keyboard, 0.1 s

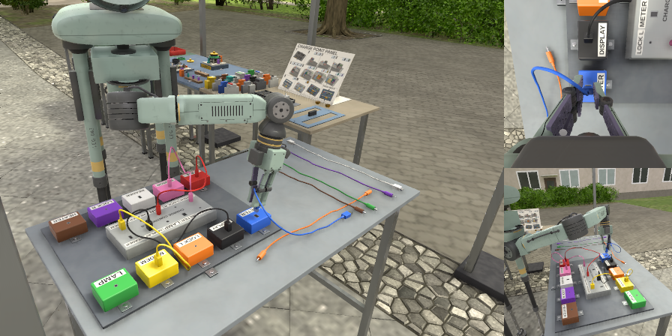R 28 524 835, -19 97 -17, -67 0 74, 17. Base. Camera 628, 2 46 89, 100 -3 0

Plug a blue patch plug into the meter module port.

> f2 x9
